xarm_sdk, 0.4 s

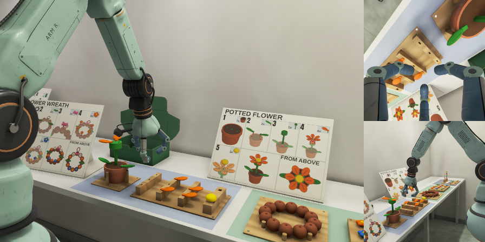R 491 -3 130, 24 -3 -97, 93 31 22, 44, tips 0 -30 132, 26 15 133, -26 15 133. Base. Camera -310 -501 457, 88 42 -21, 44 -90 3
arm.set_servo_cartesian([490.7, -2.7, 129.8, 167.3, 6.0, 107.1])
arm.set_gripper_position(265)
arm.move_thumb(0.0, -30.4, 132.1)
arm.move_index(26.0, 14.7, 132.5)
arm.move_middle(-26.1, 14.9, 132.5)
base.move(0.0, 0.0, 0.0)

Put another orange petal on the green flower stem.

arm.set_servo_cartesian([469.4, -78.4, 81.8, 173.0, 9.1, 67.9])
arm.set_gripper_position(264)
arm.move_index(25.9, 14.6, 132.4)
arm.move_middle(-26.0, 14.8, 132.6)
base.move(-0.1, 0.0, 0.0)
